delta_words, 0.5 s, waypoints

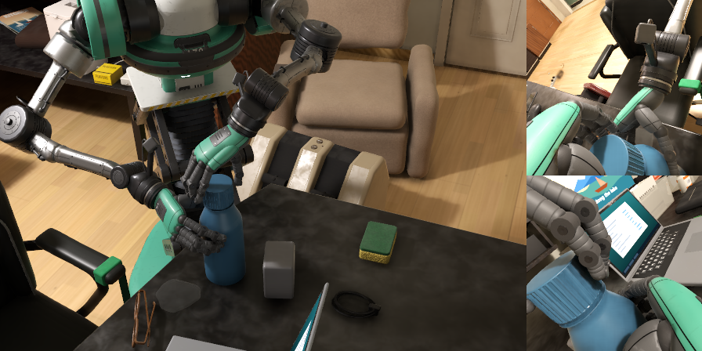R -114 843 995, 94 35 2, 3 0 -100, 78, tips 15 4 124, 21 97 126, 4 96 125, -12 95 122, -28 92 108. L -115 752 1000, 0 100 1, 94 -1 34, 72, tips 15 -3 124, 21 -90 126, 4 -90 126, -13 -91 122, -28 -93 108. Camera 979, -2 59 81, 100 3 0

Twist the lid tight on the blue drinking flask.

R right 0 close 15t499539494i500479501m501486499r500494500l500500500 L left 4 near 4 ccw 38 open 1t500501501i500500500m500500500r500500500l500500500
